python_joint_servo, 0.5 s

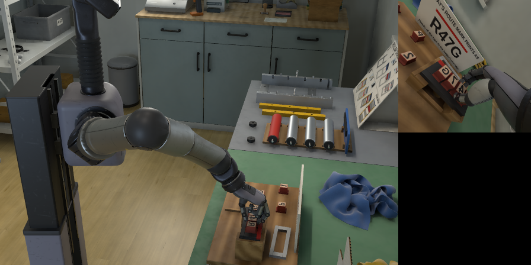R joints 137 45 24 124 54 47 -81, 485 -188 116, 0 -2 -100, 98 -19 1, 20, tips 12 23 105, 20 56 105, 5 56 105, -8 37 47. Torso joints 767. Base. Camera 329 -1302 951, 1 89 -46, 100 -1 0
arm.servo_j([2.384, 0.792, 0.421, 2.156, 0.949, 0.814, -1.411])
arm.gripper.move(0.020)
arm.move_thumb(0.012, 0.023, 0.105)
arm.move_index(0.020, 0.056, 0.105)
arm.move_middle(0.005, 0.056, 0.105)
arm.move_ring(-0.008, 0.037, 0.047)
torso.move(0.767)
base.move(0.000, 0.000, 0.000)

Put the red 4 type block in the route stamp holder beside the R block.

arm.servo_j([2.381, 0.799, 0.418, 2.160, 0.936, 0.813, -1.404])
arm.gripper.move(0.005)
arm.move_thumb(0.012, 0.027, 0.104)
arm.move_index(0.020, 0.055, 0.105)
arm.move_middle(0.005, 0.054, 0.105)
